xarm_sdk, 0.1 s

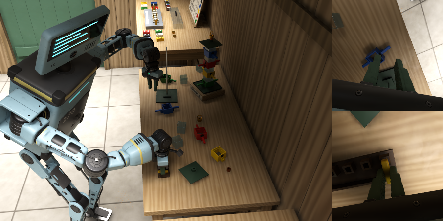R 552 -13 793, -1 0 -100, 41 -91 0, 11. L 350 398 971, 0 -1 -100, -97 26 0, 27. Base. Camera 928 -985 1968, -27 74 -61, 94 33 -1
right.set_servo_cartesian([552.4, -13.5, 793.3, -179.8, 0.3, 24.1])
right.set_gripper_position(83)
left.set_servo_cartesian([349.9, 397.8, 971.3, -179.8, -0.3, -104.9])
left.set_gripper_position(207)
base.move(0.0, 0.0, 0.0)

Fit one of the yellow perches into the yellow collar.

right.set_servo_cartesian([552.4, -13.5, 802.3, -179.8, 0.3, 24.0])
right.set_gripper_position(0)
